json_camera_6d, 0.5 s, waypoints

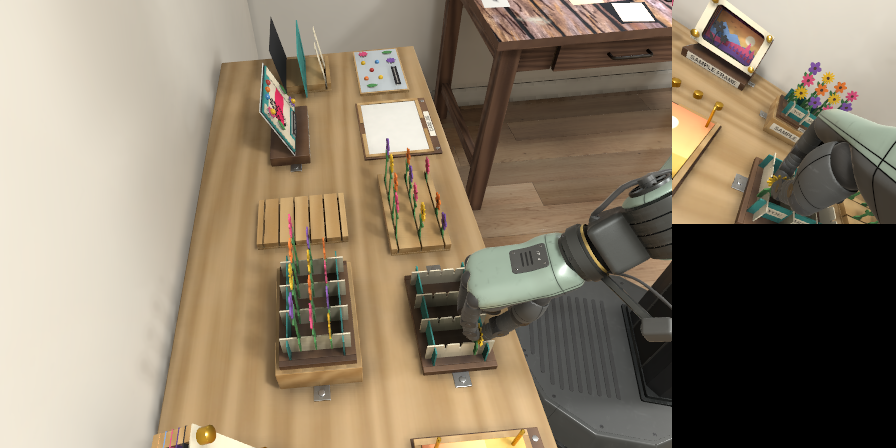R 194 143 628, -7 66 75, -99 -13 2, 0, tips 20 48 148, 22 64 150, 8 54 76, -13 51 67. Base. Camera 658, -6 -66 -75
{"arm": {"position": [0.194, 0.143, 0.628], "rotation": [-0.111, 0.742, -0.661, -0.991, -0.130, 0.021], "gripper": 0.000, "thumb": [0.020, 0.048, 0.148], "index": [0.022, 0.064, 0.150], "middle": [0.008, 0.054, 0.076], "ring": [-0.013, 0.051, 0.067]}, "base": [0.000, 0.000, 0.000]}

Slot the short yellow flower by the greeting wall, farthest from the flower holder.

{"arm": {"position": [0.193, 0.136, 0.620], "rotation": [-0.111, 0.743, -0.660, -0.991, -0.129, 0.021], "gripper": 0.001, "thumb": [0.019, 0.040, 0.148], "index": [0.021, 0.072, 0.150], "middle": [0.008, 0.053, 0.079], "ring": [-0.013, 0.050, 0.071]}, "base": [0.000, 0.000, 0.000]}
